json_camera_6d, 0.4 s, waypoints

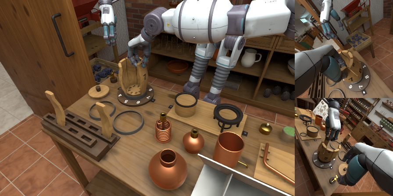R -186 -319 1006, 7 76 64, -4 64 -76, 60, tips 21 18 153, 29 98 154, 6 98 155. L -32 -168 898, 6 76 65, 81 34 -47, 9, tips 21 -42 153, 29 -73 154, 5 -72 155. Base. Camera 654, -6 -77 -64
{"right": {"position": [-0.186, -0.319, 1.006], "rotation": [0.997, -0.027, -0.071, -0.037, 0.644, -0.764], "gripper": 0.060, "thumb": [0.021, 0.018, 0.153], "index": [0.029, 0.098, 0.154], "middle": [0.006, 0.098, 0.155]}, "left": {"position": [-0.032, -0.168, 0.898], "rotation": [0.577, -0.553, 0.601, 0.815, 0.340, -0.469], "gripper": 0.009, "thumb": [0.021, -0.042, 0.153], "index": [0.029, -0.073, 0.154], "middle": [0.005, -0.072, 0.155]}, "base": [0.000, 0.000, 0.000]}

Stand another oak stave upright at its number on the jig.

{"right": {"position": [-0.185, -0.319, 1.007], "rotation": [0.998, -0.031, -0.060, -0.026, 0.643, -0.766], "gripper": 0.060, "thumb": [0.021, 0.017, 0.153], "index": [0.029, 0.097, 0.154], "middle": [0.006, 0.098, 0.155]}, "left": {"position": [-0.027, -0.155, 0.903], "rotation": [0.577, -0.553, 0.602, 0.815, 0.340, -0.469], "gripper": 0.000, "thumb": [0.021, -0.055, 0.149], "index": [0.029, -0.066, 0.151], "middle": [0.006, -0.065, 0.152]}, "base": [0.000, 0.000, -0.001]}
